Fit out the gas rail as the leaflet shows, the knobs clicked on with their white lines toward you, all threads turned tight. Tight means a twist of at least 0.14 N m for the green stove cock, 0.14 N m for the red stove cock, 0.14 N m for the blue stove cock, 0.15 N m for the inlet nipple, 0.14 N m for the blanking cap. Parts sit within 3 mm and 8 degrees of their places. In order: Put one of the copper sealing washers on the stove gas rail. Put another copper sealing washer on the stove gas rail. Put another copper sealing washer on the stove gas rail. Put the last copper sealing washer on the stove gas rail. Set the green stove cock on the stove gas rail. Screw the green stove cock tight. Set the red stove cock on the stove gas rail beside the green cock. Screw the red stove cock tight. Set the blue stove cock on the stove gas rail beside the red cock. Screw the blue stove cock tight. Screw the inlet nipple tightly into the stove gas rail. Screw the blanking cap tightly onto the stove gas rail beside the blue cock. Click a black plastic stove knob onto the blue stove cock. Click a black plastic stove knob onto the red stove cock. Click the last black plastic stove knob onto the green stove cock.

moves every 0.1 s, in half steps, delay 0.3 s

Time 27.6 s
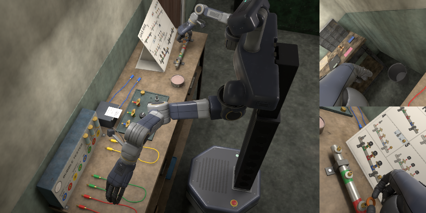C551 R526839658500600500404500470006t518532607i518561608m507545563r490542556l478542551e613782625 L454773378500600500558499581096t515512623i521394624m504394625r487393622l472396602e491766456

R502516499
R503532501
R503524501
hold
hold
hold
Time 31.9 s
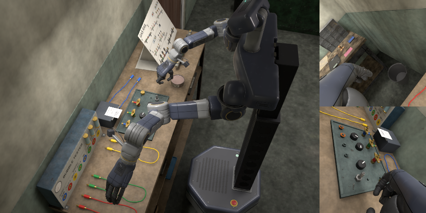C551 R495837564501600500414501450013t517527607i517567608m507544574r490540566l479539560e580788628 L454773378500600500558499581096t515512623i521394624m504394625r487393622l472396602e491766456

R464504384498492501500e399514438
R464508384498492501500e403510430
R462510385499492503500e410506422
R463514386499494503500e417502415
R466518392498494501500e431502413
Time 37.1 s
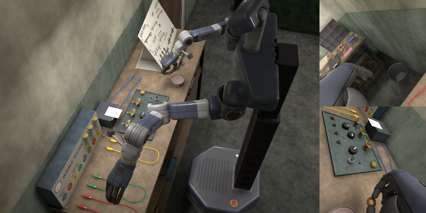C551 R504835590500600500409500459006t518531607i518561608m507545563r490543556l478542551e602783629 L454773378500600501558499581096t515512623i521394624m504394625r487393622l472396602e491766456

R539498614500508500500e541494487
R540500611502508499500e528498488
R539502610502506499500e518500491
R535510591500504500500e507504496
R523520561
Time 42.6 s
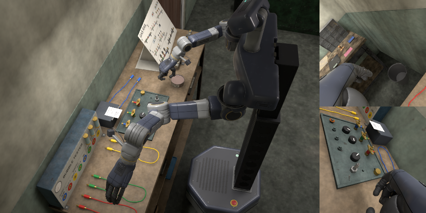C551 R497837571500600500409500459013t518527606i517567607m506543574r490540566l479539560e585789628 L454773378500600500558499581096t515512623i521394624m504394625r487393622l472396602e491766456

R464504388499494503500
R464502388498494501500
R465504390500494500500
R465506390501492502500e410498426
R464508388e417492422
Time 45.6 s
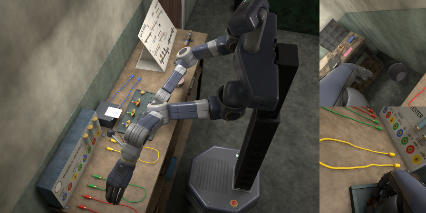C551 R471855492500600500416500446007t518531606i518563608m506543574r490540566l479539560e527799578 L454773378500600501558499581096t515512623i521394624m504394625r487393622l472396602e491766456

R502496503t500502498m500500497r500500497l500500497
R501484502t500504499i500496499m500500497
R503468505m500500497r500500497l501500497e491484508
R510456524t500501500i500497500m500500497r500500497e496482528
R519450550m500500497l500501498e509488549
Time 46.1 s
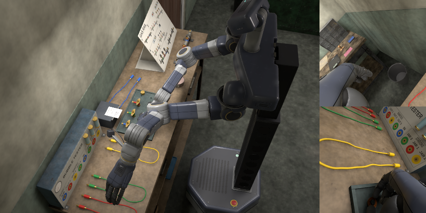C551 R471854493500600500416500446006t518531606i518561607m506543572r490540563l479539557e527799579 L454773378500600501558499581096t515512623i521394624m504394625r487393622l472396602e491766456

R528456577500502500500r500501498e528496569
R536464597500506500500i501498498e545500581
R540472604500506500500t500502499i501497498e556502583
R541478606502506499500m500501499r500501499l500501499e565502580
R540482607501506497500t500503498m500501498r500501498e572500576
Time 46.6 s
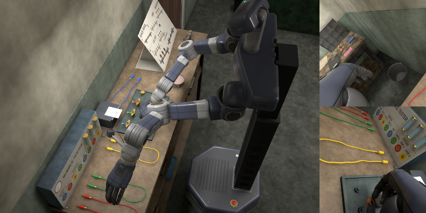C551 R475843505500600499415499447006t518531607i518561608m506543568r490541560l479540555e530796589 L454773377500600501558499581096t515512623i521394624m504394625r487393622l472396602e491766456

R540484607499506498500i501496498m500501497l500501498e579496571
R540488607502506499500r499501498l500501498e586492567
R538488608502508499500i500495498m500500498r499501498e590488560
R539490610500508500500m500500498l500500499e595484552
R541492609500508500500e598480545
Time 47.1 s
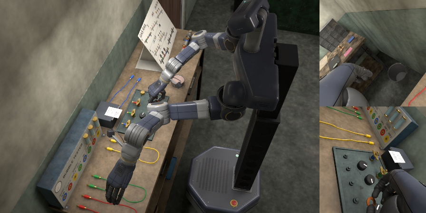C551 R485838535500600499412499453006t518532607i519561608m506545565r490542558l478541553e549797611 L454773378500600501558499581096t515512623i521394624m504394625r487393622l472396602e491766456

R540492607502508499500i501496498e597476537
R539492605501508497500e597472528
R538494608501508497500t499501499m500500501e594470520
R538496608500508500500t499500499i500497498m500500502r500499501l501499501e592470512
R540496607500508500500m500499503r500499502l501499502
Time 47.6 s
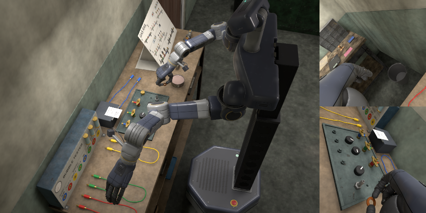C551 R496835564499600500408499460006t518532606i518561608m506545563r490543557l478542552e577793625 L454773378500600501558499581096t515512623i521394624m504394625r487393622l472396602e491766456

R540496607500506500500i500498499m500499503r500499503l501499502
R537498606500506500500
R537500606502506499500
R539502605502506499500
R537504599e538490489
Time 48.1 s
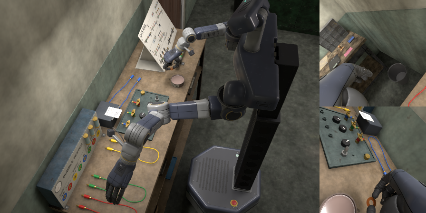C551 R506834594500600499406499466006t518531606i518561608m506544566r490541559l478540554e603785628 L454773378500600501558499581096t515512623i521394624m504394625r487393622l472396602e491766456

R527514570500502500500e521496492
R515524540
R508518516
R502506503502500499500
R502498499
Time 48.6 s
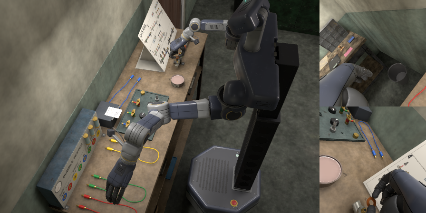C551 R514838619500600499405499470006t518531606i518561608m506544567r490541560l479540554e616783624 L455773378500600501558499581096t515512623i521394624m504394625r487393622l472396602e491766456

hold
hold
R502500499
R501500497
hold
R502500496
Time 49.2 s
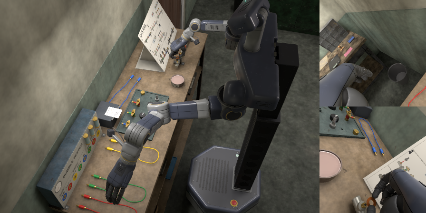C551 R514838620500600500405500470006t518531606i518561608m506544567r490541560l479540554e616784624 L454773378500600501558499581096t515512623i521394624m504394625r487393622l472396602e491766456

hold
hold
hold
R501518502
R499532503
R501524502
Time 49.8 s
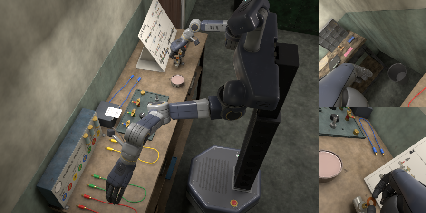C551 R514839620500600500405500470006t518531606i518561608m506544567r490541560l479540554e616784623 L454773378500600501558499581096t515512623i521394624m504394625r487393622l472396602e491766456

hold
hold
R502498499
hold
hold
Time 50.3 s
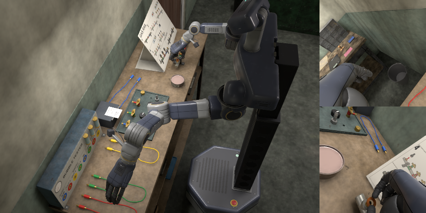C551 R514843620500600500405500470006t518531606i518561608m506544567r490541560l479540554e615786622 L454773378500600501558499581096t515512623i521394624m504394625r487393622l472396602e491766456

R502502499
R502506499
R502510499
R502512499
R502510499
R502508499
R502504499
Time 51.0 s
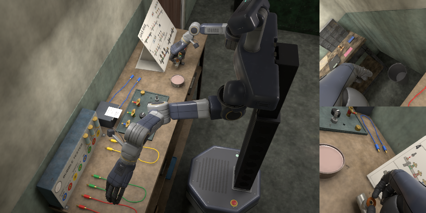C551 R514845620500600500405500470006t518531606i518561608m506544567r490541560l479540554e615787622 L454773378500600501558499581096t515512623i521394624m504394625r487393622l472396602e491766456

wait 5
R502498499
hold
hold
Rt500501500
Rt501500500i500499500
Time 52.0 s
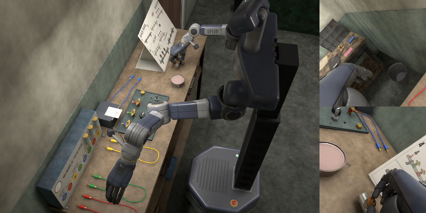C551 R514847620500600500405500470006t518531606i518561608m506544567r490541560l479540554e615788622 L454773378500600501558499581096t515512623i521394624m504394625r487393622l472396602e491766456

Rt500498500i500502500
R502494499t500497500i500503500
R502474499t499495500i499507500m500500501r500500501l500500501
R502452499t499497500m500500504r500500502l500500502e501474513
R502438499498498501500m500500505r500500503l500500503e502466515
R502438499m500500505r500500503
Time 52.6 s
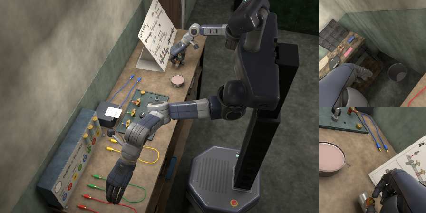C551 R514846620500600500405500470008t518529606i518562608m506544567r490541560l479540554e615788622 L454773378500600501558499581096t515512623i521394624m504394625r487393622l472396602e491766456

R502462499500500500500l500500502
R502486499m500500502r500500502
Rl500500501
Rl501500501
Rr500499501
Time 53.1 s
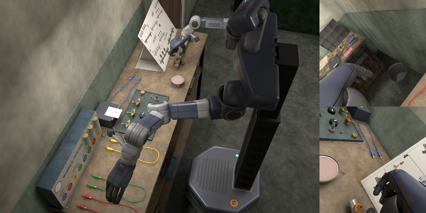C551 R514833620500600500405500470014t517526606i517568608m506543573r490541564l478540558e615781625 L454773378500600501558499581096t515512623i521394624m504394625r487393622l472396602e491766456

hold
Rt500499501i500501502m500500501
Rt501494509i500509511m499501512
Rt502480517i501523517m498513534l500499501
Rt501469515i504531513m499544547r500500501
Rt498470507i506523505m501557536
Ri505510500m502547515
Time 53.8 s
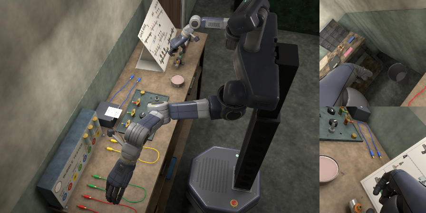C551 R514833620500600500405500470017t517524609i517571612m506543577r490540565l479540559e615781625 L454773378500600501558499581096t515512623i521394624m504394625r487393622l472396602e491766456

Rt497492498i503505498m502524501
hold
Ri501503499
Rt500502501i501501500m500499500
R495492489t500515502i500493500m500490500
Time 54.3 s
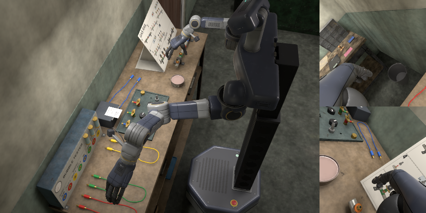C551 R514833620500600500405500470096t516489623i523603625m506603626r490540566l478539560e615781625 L454773378500600501558499581096t515512623i521394624m504394625r487393622l472396602e491766456

R484480470501502502500t500517501i500489500m500488500
R468474447501506502500t500513500i500489500m500488500
R453476423500510500500t500510500i500490500m500488500e448482527
R445482410502512499500t500514500i500488500m500488500
R443486406500514500500t500514500i500489500m500488500
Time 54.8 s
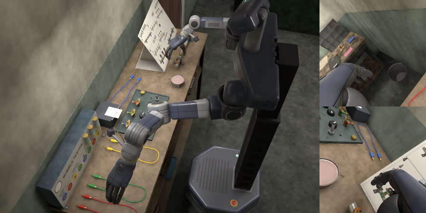C551 R512831617499600500405499470081t515500625i523595626m507597625r490540566l478539560e614781625 L454773378500600500558499581096t515512623i521394624m504394625r487393622l472396602e491766456

R443490406498516501500t500511500i500489500m500488500
R443492406500518500500t500508500i500489500m500488500
R443492406500520500500t500501500i500498500m500498500r500500499
R443494406498522501500t501507498i500496499m500497499r500500497l501500497e378516485
R443496406499522503500t500499500i500498500m500499500r500499500l501500500e376514473
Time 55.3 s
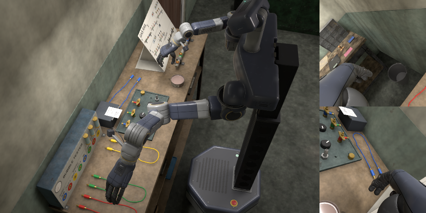C551 R496827591500600500401500483041t515520625i523576626m507576625r490540566l478539560e588780631 L454773378500600500558499581096t515512623i521394624m504394625r487393622l472396602e491766456

R443498406501520502500t500503499i500495499m500496499r500500499l501500500e374514460
R443500406500520500500t500499500i500498500m500498500r500500502l500500501e376510447
R443500406500522500500t500502500r500501500e380506435
R444502405500520500500t500506500i500498500m500498500r500501498l500501498e389502425
R444504405498518501500t500500501i500499500m500499500r500500501l500500501e401498418
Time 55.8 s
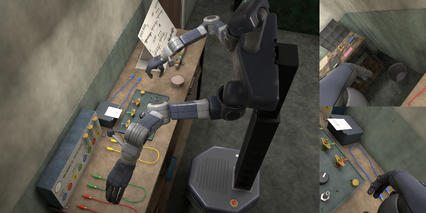C551 R481826568500600501400500501032t515523624i523571625m507571625r490540565l479539559e561783626 L454773378500600500558499581096t515512623i521394624m504394625r487393622l472396602e491766456

R443504406499518503500t500504500i500497500m500497500r500500499l500500499e410496410
R444506408501516502500t500496500i500501500m500501500r500500502l500500501e420494404
R445510410501514502500r500500501e432494401
R446514411498512501500e443492399
R459524429498510501500e463498417
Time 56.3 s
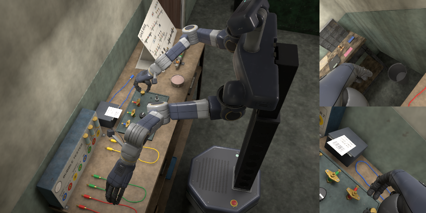C551 R464827542500600500402500520026t515527624i523568625m507569625r490540565l479539559e532784604 L454773378500600500558499581096t515512623i521394624m504394625r487393622l472396602e491766456

R477534458e482504448
R490528483499502503500e496512474
R499512498e499508491
hold
hold
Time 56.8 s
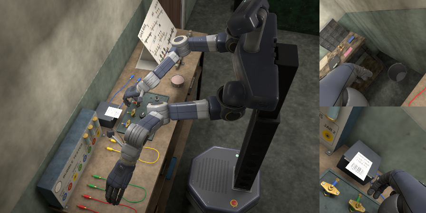C551 R452833521501600500405500530031t515523624i523569625m507570625r490540566l478539559e519782581 L454773377500600501558499581096t515512623i521394624m504394625r487393622l472396602e491766456

hold
hold
hold
hold
hold
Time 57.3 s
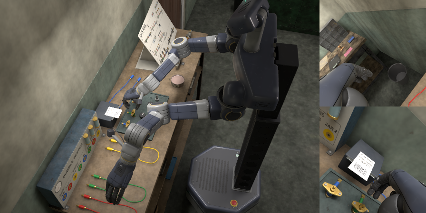C551 R451834521500600500405500530031t515523624i523569625m507570625r490540566l478539559e519783580 L454773378500600501558499581096t515512623i521394624m504394625r487393622l472396602e491766456

R503522505
R503546505499498498500
R502552503
R501544502t500504500i500497500m500497500
R503526501i500496500m500496500
Rt500504500
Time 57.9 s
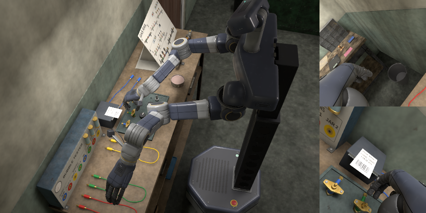C551 R451839521500600500404500530031t515523624i523569625m507570625r490540566l478539559e520786580 L454773377500600501558499581096t515512623i521394624m504394625r487393622l472396602e491766456

Rt500503500i500496500m500496500
Rt500503500i500496500m500496500
Rt500503500i500496500m500496500
Rt500503500i500496500m500496500
Rt499503500i500496500m500496500
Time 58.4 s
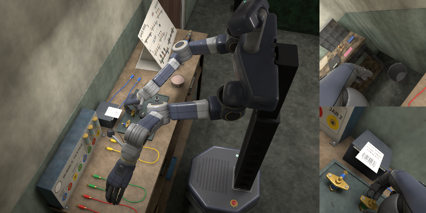C551 R451846521500600500404500529022t515528624i523565625m507566625r490540566l478539559e521789579 L454773377500600501558499581096t515512623i521394624m504394625r487393622l472396602e491766456

Rt499503500i500495500m500496500
Rt500501500i500499500m499500500
Rt501507498i499498499m499498499r500500499
Rt502514496i499495498m500495498r500500497l501500497
R504496502t502517495i499492497m500493497
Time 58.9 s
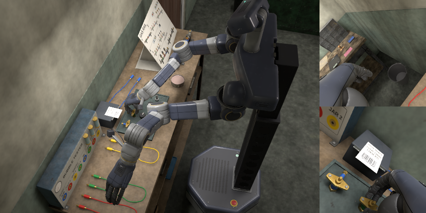C551 R451846521500600500404500529014t515530624i524560626m507560625r490540566l478539559e521789579 L454773378500600501558499581096t515512623i521394624m504394625r487393622l472396602e491766456

R503484501r500500497
R503466505i498491497m499491496r500500497l501500498e493482504
R511448519l500500498e497476523
R524438539t501516495r500500497l500500498e506478544
R541440564m500492497l500500498e522488566
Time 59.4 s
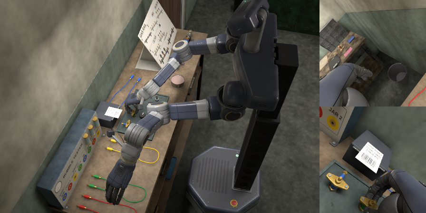C551 R451845521501600500404501529012t515533624i524560625m506560625r490540563l479539556e521788580 L454773378500600501558499581096t515512623i521394624m504394625r487393622l472396602e491766456

R552450585r500501497l500501498e538492585
R559462597
R563470600
R562478598r500501498l500501498e572502583
R563482600e580498578
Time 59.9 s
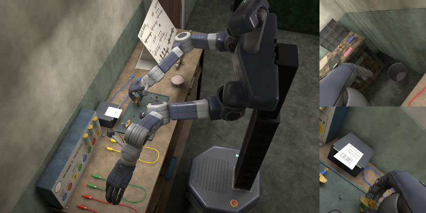C551 R459830534500600500404500529012t515533624i523560625m506560625r490540559l479540553e525784595 L454773377500600501558499581096t515512623i521394624m504394625r487393622l472396602e491766456

R562484601e589498572
R562488601r499501499e598500564
R562490601e604498556
R563490600e611496547
R563492600e616494537
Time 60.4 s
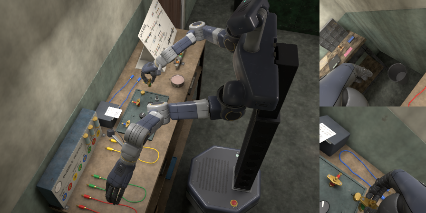C551 R477824564500600500404500529012t515533624i523559625m506560625r490542556l478541551e553785621 L454773378500600501558499581096t515512623i521394624m504394625r487393622l472396602e491766456

R562492601e619492526
R562494601e619490514
R563496600e616490502
R562498601e611488493
R562498601e601486485
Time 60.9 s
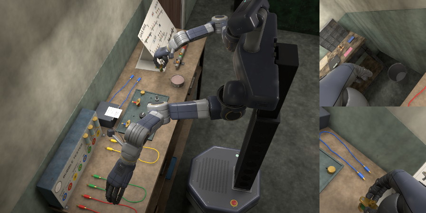C551 R493822592500600500404500529012t515533624i523559625m506560625r490542556l478541551e586783630 L454773378500600501558499581096t515512623i521394624m504394625r487393622l472396602e491766456

R562500601e592486479
R563500600e583486475
R562504598e569488474
R556508592e554494477
R543516567e532502480
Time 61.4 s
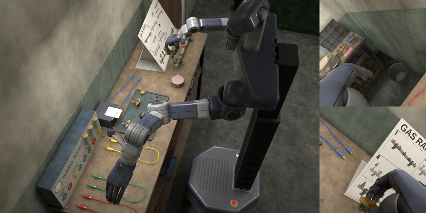C551 R510822620500600499404500529012t515533624i523559625m506560625r490542556l478541551e614780626 L454773378500600501558499581096t515512623i521394624m504394625r487393622l472396602e491766456

R527524540502500499500e516508488
R512518516
R504504502
hold
hold
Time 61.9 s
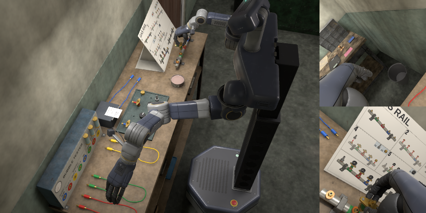C551 R521827639501600500404501529012t515533624i523559625m506560625r490542556l478541551e623780621 L455773378500600500558499581096t515512623i521394624m504394625r487393622l472396602e491766456

hold
hold
hold
R501498497
hold
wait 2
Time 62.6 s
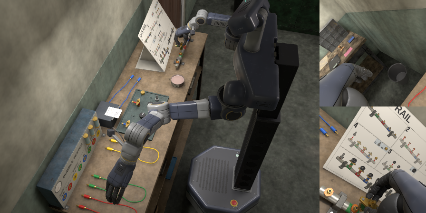C551 R521827639501600500404501529012t515533624i523559625m506560625r490542556l478541551e623780621 L454773378500600500558499581096t515512623i521394624m504394625r487393622l472396602e491766456

R501510497502504503500e504486502
R502522496505508504500e508480502
R502526496504506502500e504494500
R502524496501504502500e499506498
R502520499e499508498
R502516499e497508499
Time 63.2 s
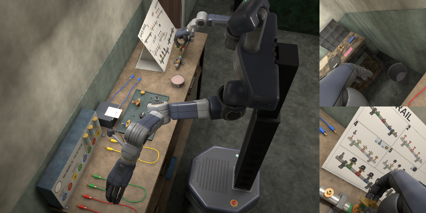C551 R521830638499600502406498533012t515533624i523559625m506560625r490542556l478541551e624778621 L454773378500600500558499581096t515512623i521394624m504394625r487393622l472396602e491766456

R502508499e497506499
Re498500501
hold
Rm500491496r500501500
R503502498500504500500
